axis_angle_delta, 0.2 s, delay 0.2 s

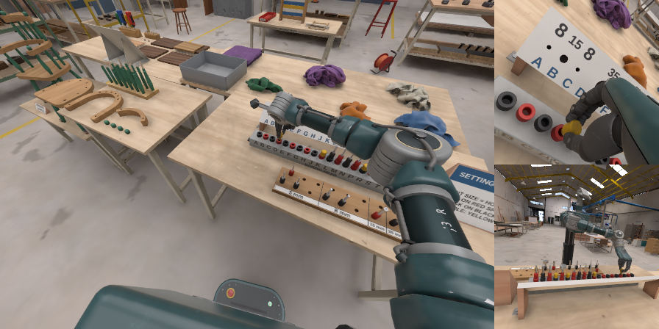R 704 -3 104, 0 -1 -100, 97 -26 0, 12, tips 15 33 124, 23 58 125, 7 60 125, -10 43 56, -22 41 51. Base. Camera 128 14 613, 59 13 -79, 22 -98 0

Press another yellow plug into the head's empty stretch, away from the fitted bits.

position: 0.0 0.0 -1.1; rotation: -0.73 -0.67 0.12 0.4; gripper: 0.0; thumb: 0.4 2.9 -1.3; index: -0.3 -1.6 -0.7; middle: -0.1 -1.4 -0.7; ring: 0.0 0.0 0.0; little: 0.1 -0.1 0.1
base: 0.0 0.0 0.0
